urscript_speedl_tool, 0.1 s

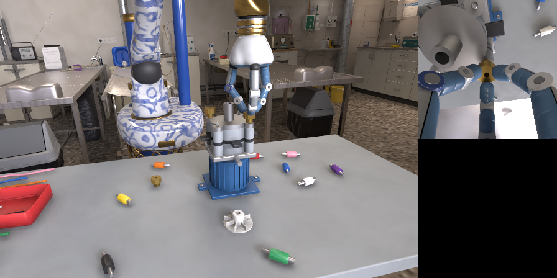R 86 149 571, 0 100 0, 89 0 -46, 15, tips 0 -16 146, 12 8 146, -14 7 146. Base. Camera 1160, -1 36 93, 100 3 0

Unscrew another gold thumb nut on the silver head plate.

speedl(in_tool([0.000, 0.000, 0.000, -0.02, 0.02, -2.25]), a=5)
rq_move(227)
set_thumb([0.000, 0.000, 0.000])
set_index([0.000, 0.000, 0.000])
set_middle([0.000, 0.000, 0.000])
set_base([0.000, 0.000, 0.00])
